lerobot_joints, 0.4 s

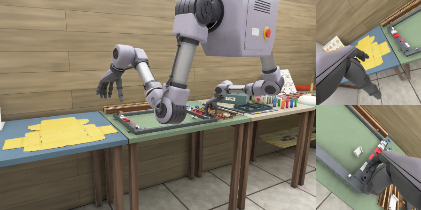R joints -13 30 98 22 -51 13, 408 -449 44, -6 0 -100, 99 -11 -6, 57, tips 15 13 124, 24 87 126, 5 84 127, -11 40 66, -27 37 60. L joints 1 11 133 9 -96 8, 430 301 255, 0 0 -100, -100 0 0, 96, tips 15 12 123, 26 -105 124, 5 -106 125, -16 -106 122, -40 -102 103. Torso joints 731. Base. Camera -495 871 462, 72 -66 -22, -67 -74 0
{"right_j1.pos": -12.7, "right_j2.pos": 30.3, "right_j3.pos": 97.6, "right_j4.pos": 22.0, "right_j5.pos": -50.7, "right_j6.pos": 13.3, "right_grip.pos": 59, "right_thumb_x.pos": 14.9, "right_thumb_y.pos": 13.4, "right_thumb_z.pos": 124.0, "right_index_x.pos": 24.1, "right_index_y.pos": 86.5, "right_index_z.pos": 126.4, "right_middle_x.pos": 5.0, "right_middle_y.pos": 84.3, "right_middle_z.pos": 126.7, "right_ring_x.pos": -11.3, "right_ring_y.pos": 39.8, "right_ring_z.pos": 65.7, "right_little_x.pos": -27.0, "right_little_y.pos": 37.3, "right_little_z.pos": 59.6, "left_j1.pos": 0.9, "left_j2.pos": 11.2, "left_j3.pos": 133.1, "left_j4.pos": 9.1, "left_j5.pos": -96.4, "left_j6.pos": 7.7, "left_grip.pos": 100, "left_thumb_x.pos": 15.0, "left_thumb_y.pos": 12.0, "left_thumb_z.pos": 123.1, "left_index_x.pos": 25.9, "left_index_y.pos": -105.4, "left_index_z.pos": 124.4, "left_middle_x.pos": 5.0, "left_middle_y.pos": -106.2, "left_middle_z.pos": 125.3, "left_ring_x.pos": -16.1, "left_ring_y.pos": -106.4, "left_ring_z.pos": 121.7, "left_little_x.pos": -39.7, "left_little_y.pos": -102.0, "left_little_z.pos": 103.2, "t1.pos": 730.5, "forward.pos": 0.0, "left.pos": 0.0, "turn_left.pos": 0.0}

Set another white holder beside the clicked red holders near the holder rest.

{"right_j1.pos": -9.3, "right_j2.pos": 33.2, "right_j3.pos": 101.3, "right_j4.pos": 24.3, "right_j5.pos": -58.0, "right_j6.pos": 14.9, "right_grip.pos": 55, "right_thumb_x.pos": 14.8, "right_thumb_y.pos": 13.4, "right_thumb_z.pos": 123.9, "right_index_x.pos": 23.2, "right_index_y.pos": 81.0, "right_index_z.pos": 125.5, "right_middle_x.pos": 5.0, "right_middle_y.pos": 80.8, "right_middle_z.pos": 125.9, "right_ring_x.pos": -11.5, "right_ring_y.pos": 40.4, "right_ring_z.pos": 65.5, "right_little_x.pos": -27.0, "right_little_y.pos": 37.3, "right_little_z.pos": 59.7, "left_j1.pos": 0.8, "left_j2.pos": 11.2, "left_j3.pos": 133.1, "left_j4.pos": 9.1, "left_j5.pos": -96.3, "left_j6.pos": 7.7, "left_grip.pos": 100, "left_thumb_x.pos": 15.0, "left_thumb_y.pos": 11.9, "left_thumb_z.pos": 123.1, "left_index_x.pos": 25.9, "left_index_y.pos": -105.4, "left_index_z.pos": 124.4, "left_middle_x.pos": 5.0, "left_middle_y.pos": -106.2, "left_middle_z.pos": 125.3, "left_ring_x.pos": -16.1, "left_ring_y.pos": -106.4, "left_ring_z.pos": 121.7, "left_little_x.pos": -39.7, "left_little_y.pos": -102.0, "left_little_z.pos": 103.2, "t1.pos": 731.1, "forward.pos": 0.1, "left.pos": -0.1, "turn_left.pos": 0.0}
